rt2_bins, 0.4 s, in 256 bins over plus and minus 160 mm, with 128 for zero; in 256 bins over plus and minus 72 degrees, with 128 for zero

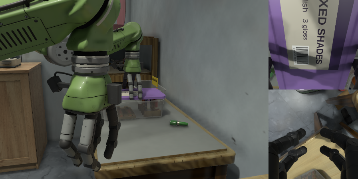R 389 -58 134, -1 0 -100, 17 99 0, 24, tips 18 -20 147, 18 20 147, -18 20 146, -18 -20 146. L 327 495 108, 0 0 -100, -43 90 0, 126, tips 18 81 141, 18 -82 141, -18 -82 141, -18 81 141. Base. Camera 533 -370 337, -21 95 -23, 97 22 1

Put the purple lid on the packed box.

0 128 128 128 128 128 128 206 128 128 128 128 128 128 128 128 128 128 128 128 129 131 124 125 128 129 0 128 128 128 128 128 128 128 128 128 128 128 128 128 128 128
